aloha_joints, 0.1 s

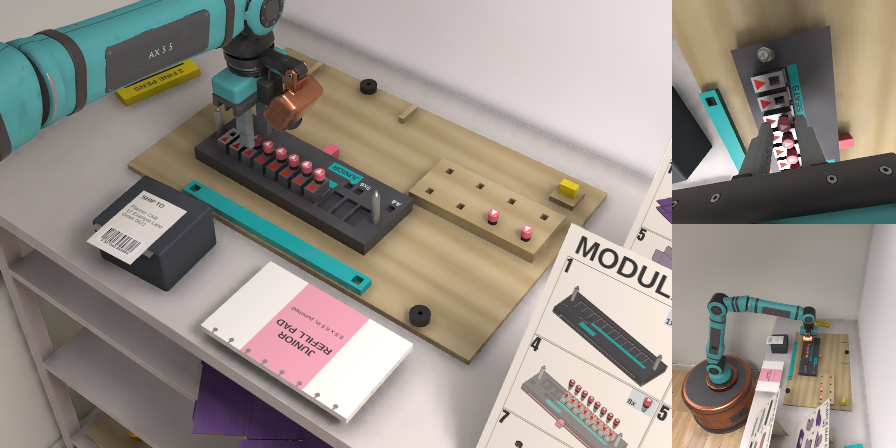R joints 1 13 90 0 77 94, 788 -17 902, 0 0 -100, 100 -9 0, 27. Camera -61 -721 1820, 59 39 -71, 55 -84 -1
[0.024, 0.230, 1.567, 0.000, 1.342, 1.636, 0.24]

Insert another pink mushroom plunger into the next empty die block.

[0.032, 0.228, 1.534, 0.000, 1.377, 1.627, 0.24]
